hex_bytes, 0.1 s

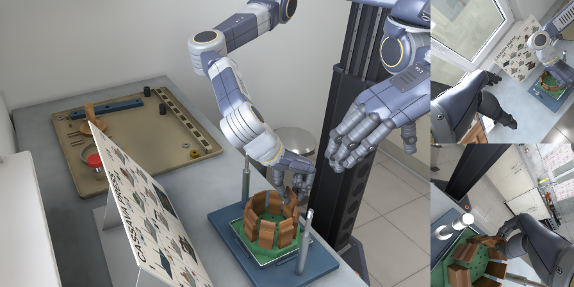R 169 599 622, 12 97 -23, 88 0 47, 9, tips 16 34 124, 24 58 125, 7 57 125, -10 43 56, -22 42 51. L 223 334 440, 0 100 0, 99 0 14, 96, tips 15 12 123, 21 -106 124, 4 -106 125, -13 -107 122, -28 -104 102. Base. Camera 725, 0 59 81, 100 1 0

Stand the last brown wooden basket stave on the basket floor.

800800800800800800FFF800800800800800800800800800800800800800800800800800800800800800000800800800800800800800800800800800800800800800800800800
